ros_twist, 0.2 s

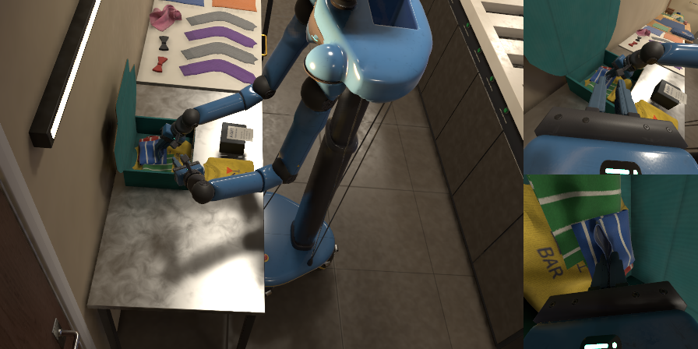R 610 -27 67, 58 5 -81, 81 7 59, 7. L 505 201 273, 44 -83 -34, -88 -47 0, 20. Base. Camera 388 1305 1653, -11 -61 -79, -99 0 13

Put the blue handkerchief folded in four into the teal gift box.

right_twist: {linear: {x: 0.000, y: 0.000, z: 0.000}, angular: {x: 0.00, y: 0.00, z: 0.00}}
right_gripper: {position: 0.019}
left_twist: {linear: {x: 0.000, y: 0.000, z: 0.000}, angular: {x: 0.00, y: 0.00, z: 0.00}}
left_gripper: {position: 0.020}
cmd_vel: {linear: {x: 0.000, y: 0.000}, angular: {z: 0.00}}
